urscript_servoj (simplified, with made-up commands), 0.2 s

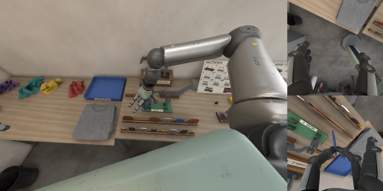R joints 100 39 -105 121 -69 1 59, 448 -113 234, 4 15 -99, -39 91 12, 0, tips 0 -7 144, 23 88 141, 0 8 146, -23 88 141. L joints 14 135 -4 125 -72 42 -146, 340 446 460, 0 0 -100, 0 -100 0, 126, tips 0 76 145, 23 -74 147, 0 -74 147, -23 -74 147. Torso joints 888. Base. Head -16 53. Camera 125 -19 756, 57 -17 -80, -28 -96 0
right: servoj([1.7490, 0.6720, -1.8336, 2.1161, -1.2109, 0.0154, 1.0382])
right: rq_move(255)
right: set_thumb([0.000, -0.007, 0.144])
right: set_index([0.023, 0.088, 0.141])
right: set_middle([0.000, 0.008, 0.146])
right: set_ring([-0.023, 0.088, 0.141])
left: servoj([0.2488, 2.3517, -0.0773, 2.1795, -1.2513, 0.7350, -2.5425])
left: rq_move(0)
left: set_thumb([0.000, 0.076, 0.145])
left: set_index([0.023, -0.074, 0.147])
left: set_middle([0.000, -0.074, 0.147])
left: set_ring([-0.023, -0.074, 0.147])
set_torso([0.888])
set_base([0.000, 0.000, 0.0000])
set_head([-0.2814, 0.9307])

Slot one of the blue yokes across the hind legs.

right: servoj([1.7985, 0.7148, -1.8378, 2.0750, -1.2304, 0.0395, 1.2235])
right: set_thumb([0.000, 0.005, 0.138])
right: set_index([0.023, 0.088, 0.140])
right: set_middle([0.000, -0.013, 0.135])
right: set_ring([-0.023, 0.088, 0.140])
left: servoj([0.2493, 2.3574, -0.0740, 2.1746, -1.2542, 0.7426, -2.5470])
set_torso([0.885])
set_base([0.000, 0.000, 0.0002])
set_head([-0.2788, 0.9303])
